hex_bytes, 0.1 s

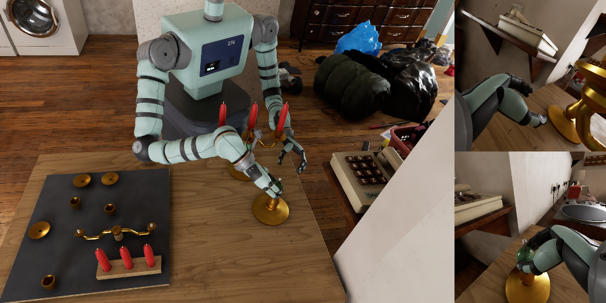R 195 665 529, 69 70 20, 27 1 -96, 28, tips 13 17 104, 17 58 105, 4 58 105. L 268 723 669, -40 30 -87, -91 0 41, 52, tips 13 -7 105, 18 -72 105, 4 -72 105. Base. Camera 790, 5 71 71, 100 -7 0

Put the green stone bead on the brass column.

800800800800800800A548007E580080080F7F380D80D8008008008008008008005B0800800800800800800800800800800800800
